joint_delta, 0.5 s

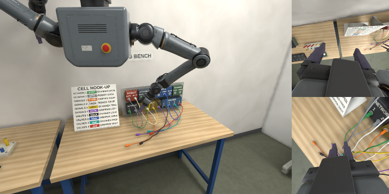R joints -8 73 -56 125 -22 -18 20, 176 -204 194, 9 52 -85, 99 -17 0, 24. L joints 38 137 -11 135 -77 47 123, 242 438 684, 10 -2 -99, 2 -100 2, 94. Torso joints 701. Base. Camera -850 -263 714, 93 2 -38, 2 -100 0

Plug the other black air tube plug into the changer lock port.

R503458448420432542287500 B500500500
